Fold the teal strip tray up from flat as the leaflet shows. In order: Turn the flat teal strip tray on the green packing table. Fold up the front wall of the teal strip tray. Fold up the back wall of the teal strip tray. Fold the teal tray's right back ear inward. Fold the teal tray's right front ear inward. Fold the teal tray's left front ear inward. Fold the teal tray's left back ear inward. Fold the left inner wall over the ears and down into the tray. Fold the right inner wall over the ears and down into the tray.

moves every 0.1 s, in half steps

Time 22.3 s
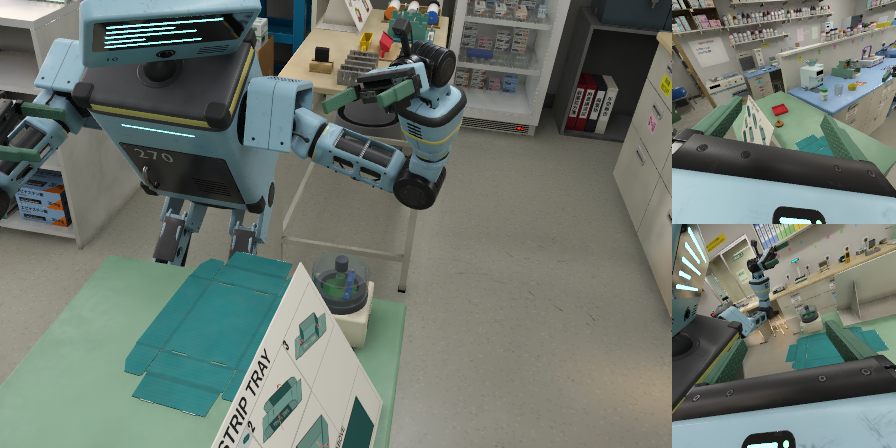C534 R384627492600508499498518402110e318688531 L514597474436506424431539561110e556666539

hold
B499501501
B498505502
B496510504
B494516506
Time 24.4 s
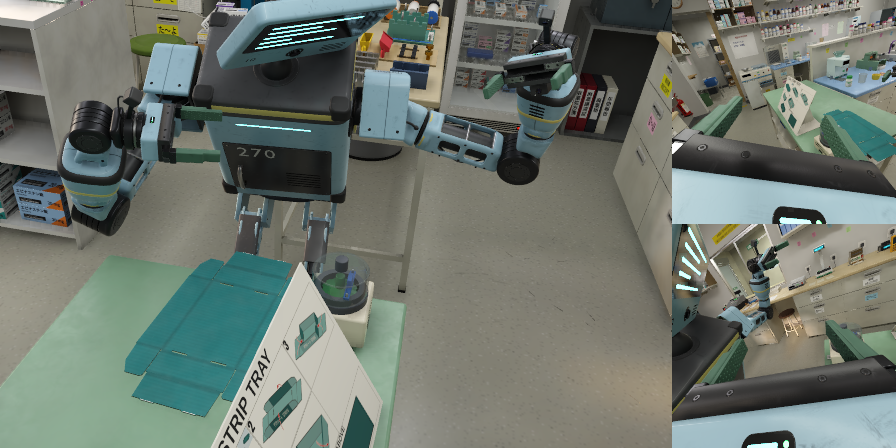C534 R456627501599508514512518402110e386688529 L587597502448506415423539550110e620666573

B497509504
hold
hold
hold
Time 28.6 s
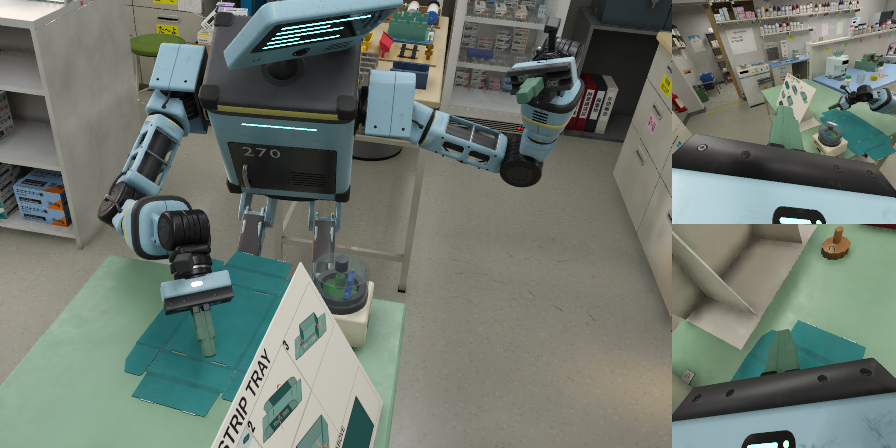C534 R460690427530564429408500462000e402684523 L588601499446508416422535553000e621668572

L479528468506504505500e493516483
R500500500 L474530467508506507500e491516482
L467532465509508508500e489516478
L460534462509508508500e487518475
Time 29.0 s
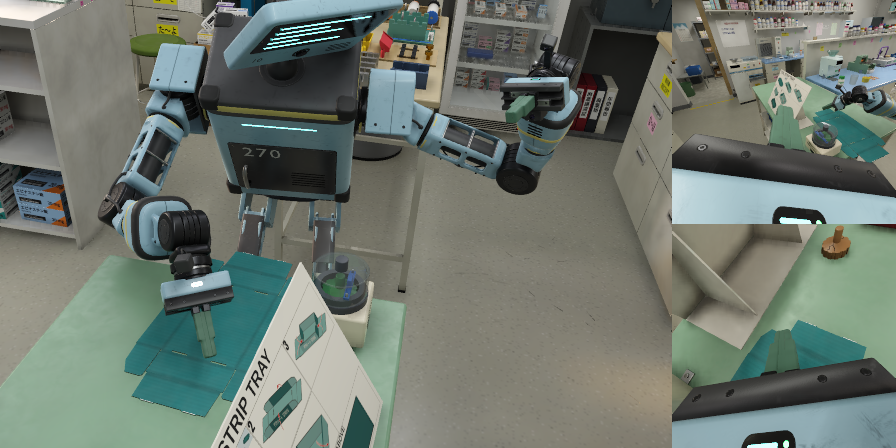C534 R460691427530564429408500462000e402684523 L582607492442510419423527558000e620672568

R500500500 L453538460510508507500e486516471
L445542459510510507500e485518469
L438542459509512506500e482516466
L430542462509514506500e480518465
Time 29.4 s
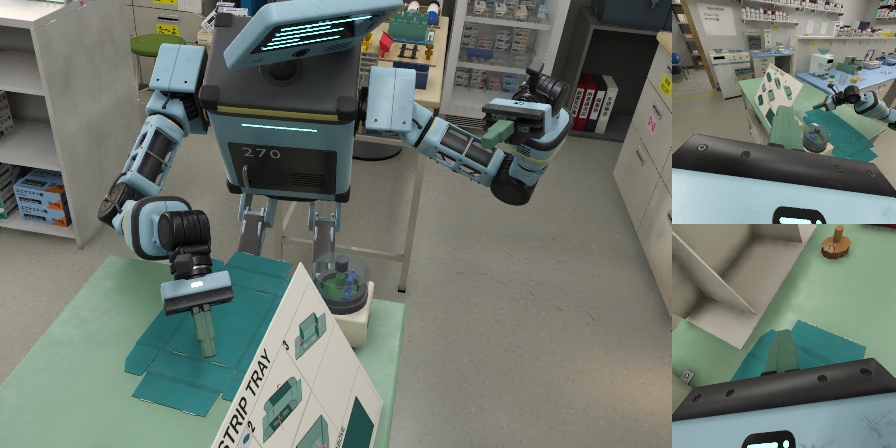C534 R460691427530564429408500462000e402684523 L573615484437512423426520564000e616675562

L422542465512514506500e477516462
L414542467512514506500e476514461
L406542470511516505500e475512459
L401542476510518503500
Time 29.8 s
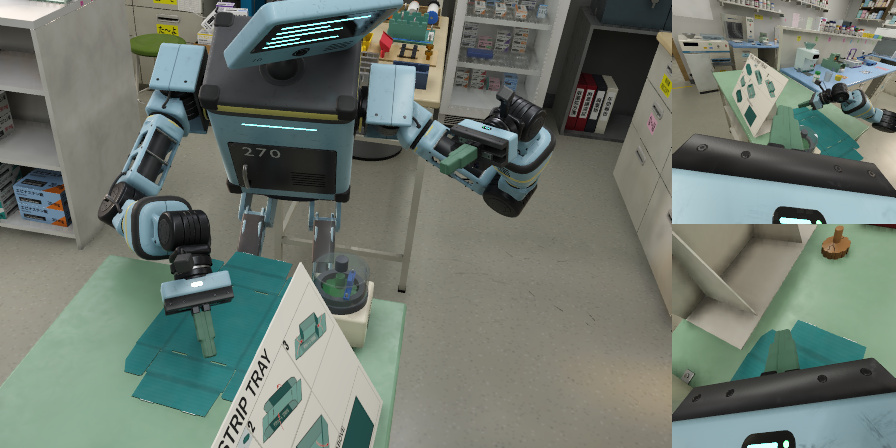C534 R460691427530564429408500462000e402684523 L555624476428515432433511573000e611678553

L394542484511520502500
L387540491510520500500e470504455
L382540498509520498500e470500455
L380542506508520497500e468498456
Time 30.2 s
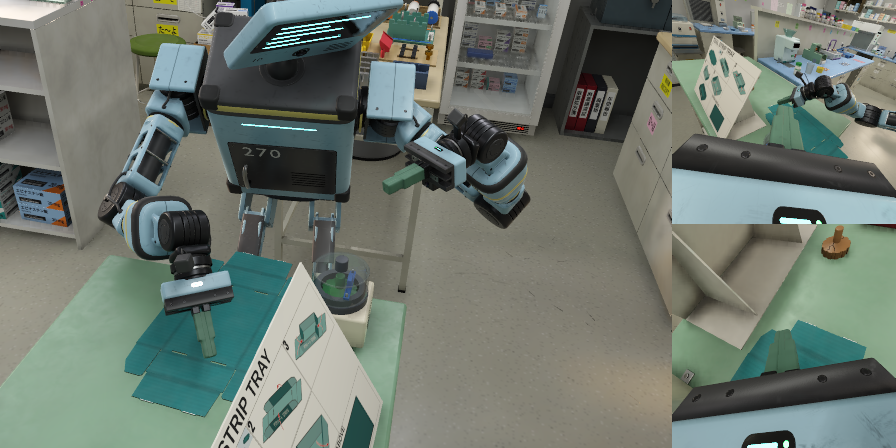C534 R460691427530564429408500462000e402684523 L528634472418520446446504584000e604680543

L379542514509520496500e465498456
L378540523509522496500e462494456
L381542530508522494500e462490456
L386544537506522491500e465488459
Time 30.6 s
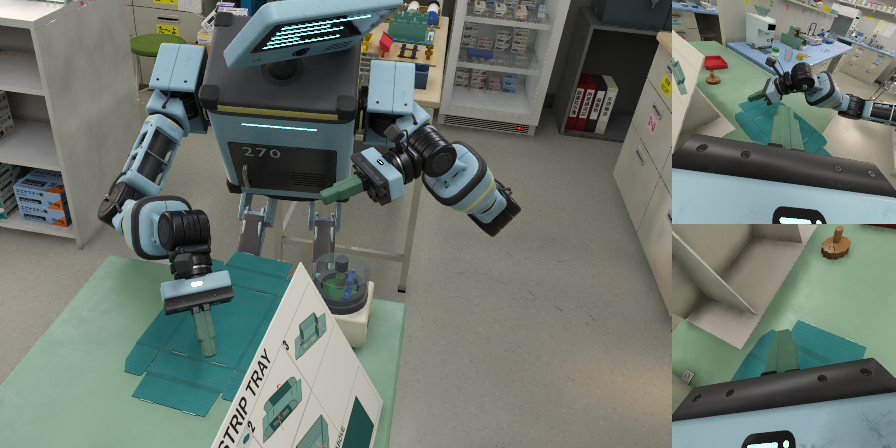C534 R460691427530564429408500462000e402684523 L501643476412527461460501592000e596678533

L389546545506522491500e463486460
L395546550505522489500e463484463
L406550554505522489500e462484466
L411552558503520488500e466482468
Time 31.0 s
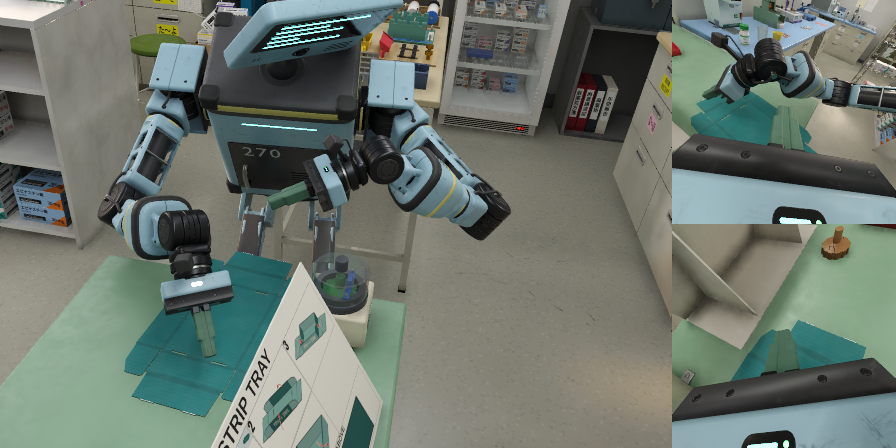C534 R460690427530564429408500462000e402684523 L480652485409534475474500596000e588675525

L421552558502518486500e468478469
L429552562502518486500e466474470
L438554561502518486500e468476474
L448554558502518486500e468476476
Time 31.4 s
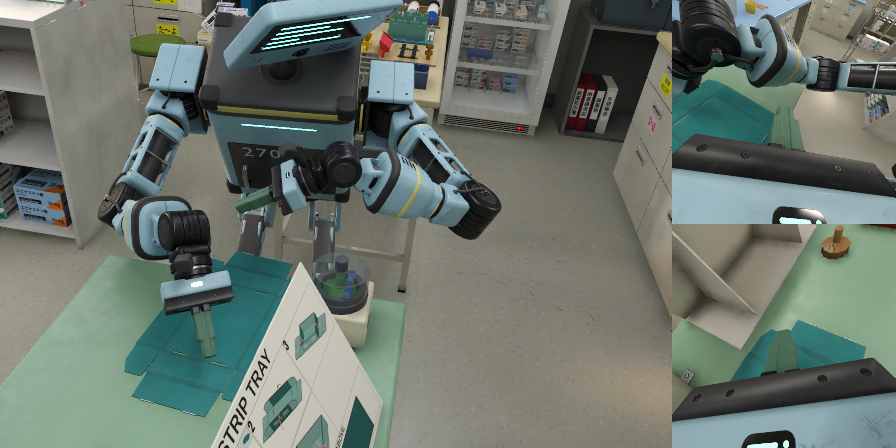C534 R460691427530564429408500462000e402684523 L462665499411544490489500599000e581670518

L456552555501516487500e470476480
L463552552499514486500e473476480
L471552549499512486500e473478483
L478548544501512487500e479476485
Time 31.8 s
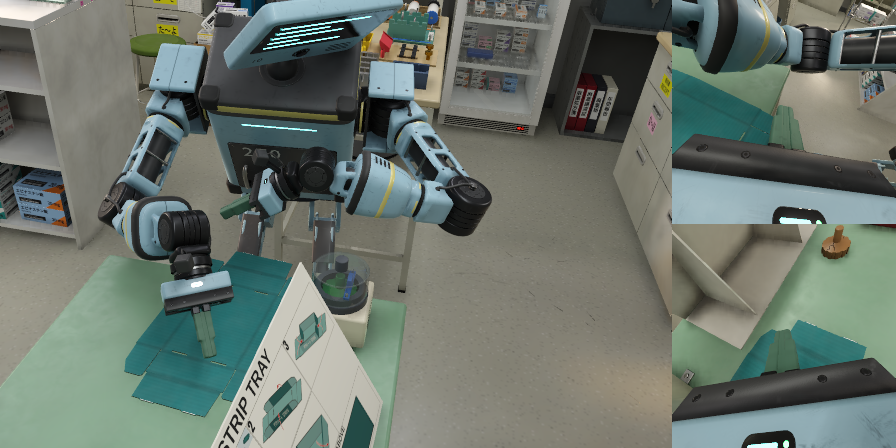C534 R460691427530564429408500462000e402684523 L453676511415553500500500600000e574665514

L484544539501510487500e481478487
L490540534499508488500e480482490
L493536530500508490500e484484492
L495532526501506492500e485486493
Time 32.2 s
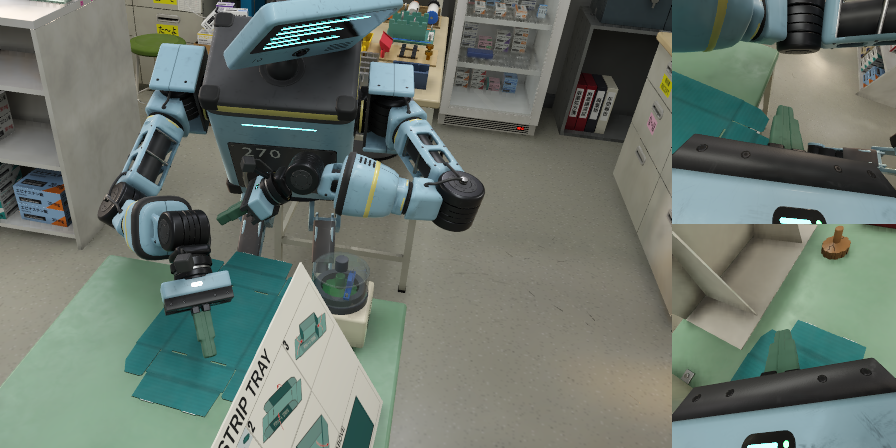C534 R460691427530564429408500462000e402684523 L450684517420560504506501600000e570661512

L497528520500506493500e488488494
L498520514498504494500e494490495
L500514510499502496500e493494498
L500510507500502497500e494498499
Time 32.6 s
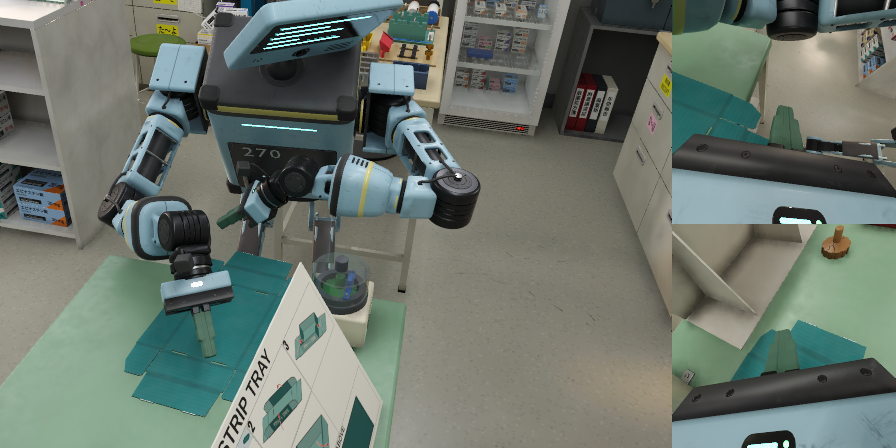C534 R460691427530564429408500462000e402684523 L449690522423564507509500600000e568659511

Le497498500
hold
hold
R504504495 L500504497
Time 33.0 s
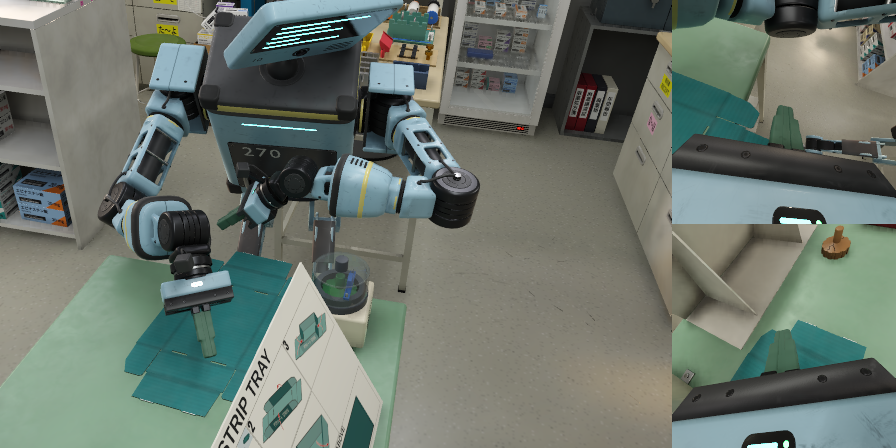C534 R460691427530564429408500462000e402684523 L449691522424564508510500599000e568659511

R520520466501502502500 L503524488
R534540438 L507546475
R535562440 L507558475
R522574456 L504560485
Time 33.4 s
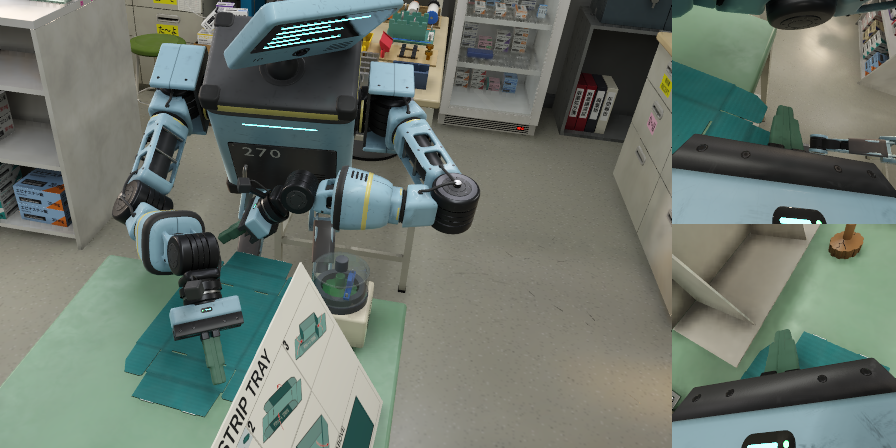C534 R466699417529565429407500463000e412681520 L450699518424564508510500599000e569664512

R509556478 L490550497
R502532496 L482534503
R500518503 L487522502
R496516505 L497514500e496500498
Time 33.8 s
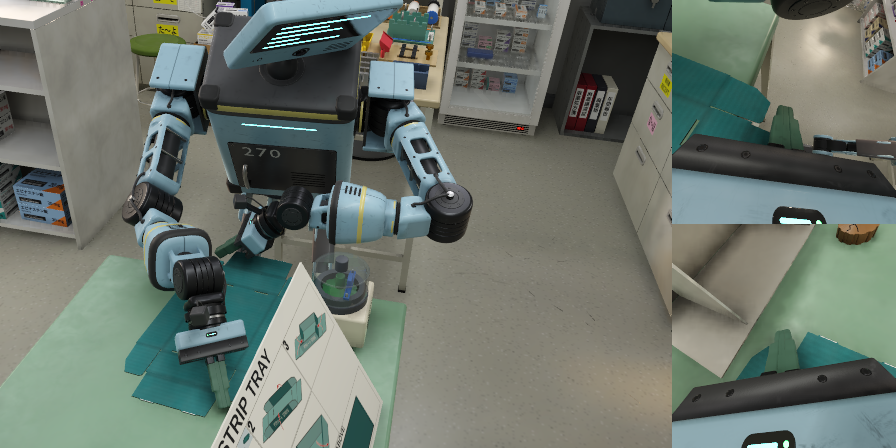C534 R467706414529564429407500463000e415682520 L448707518424564508510500599000e567669512

L500508497
hold
hold
hold
R494512509 L504496495
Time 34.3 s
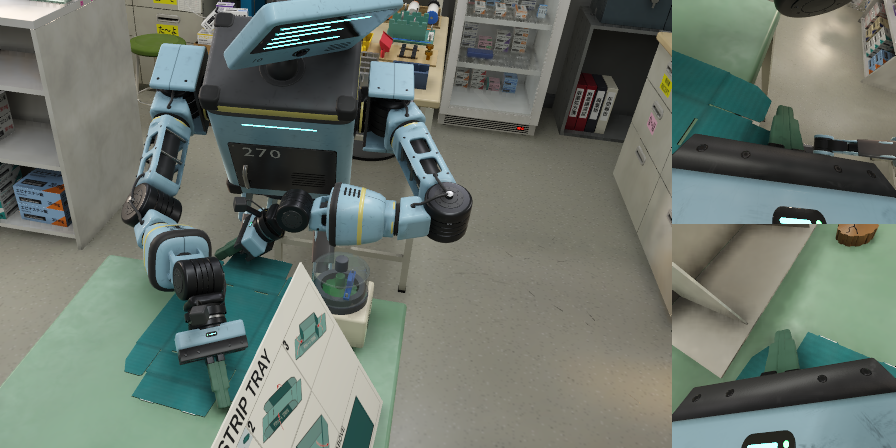C534 R467706414529563428407500463000e415683521 L448708518424564508510500599000e567669512

R489508515 L508492491
R473506520 L513494498
R455506523503502500500 L514498509
R434508529503504500500 L513500525
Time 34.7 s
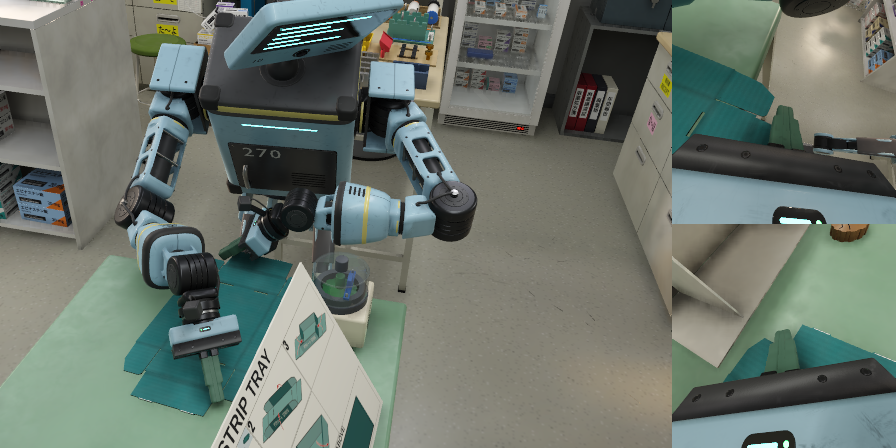C534 R463706418529563428407500463000e409686522 L451707518424564508510500599000e570668513

R422508532503506500500 L512500533
R414510536504508502500e435530533 L514500537
R413510537504508502500 L518502534
R413510537504508502500 L522502526
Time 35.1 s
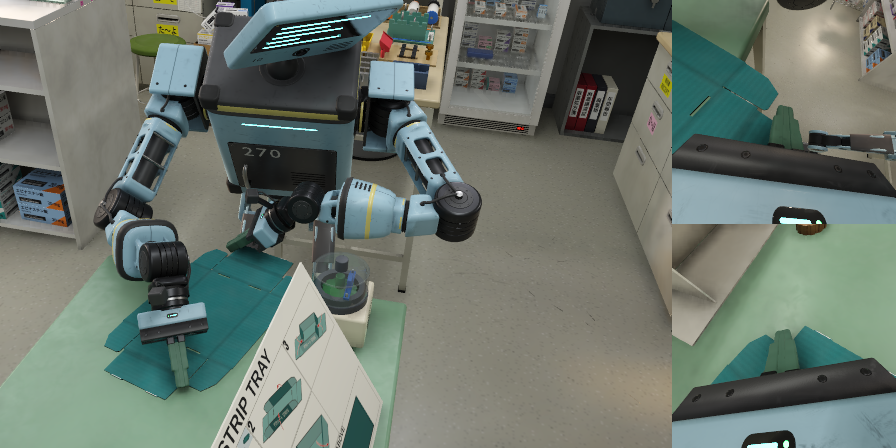C534 R446706425526563427406500467000e395692529 L454707525424564508510500599000e573670515

R412510540503508500500 L524502522
R410512544503508500500 L525500517
R412512545503508500500 L527500513
R410514549504510502500 L530500507
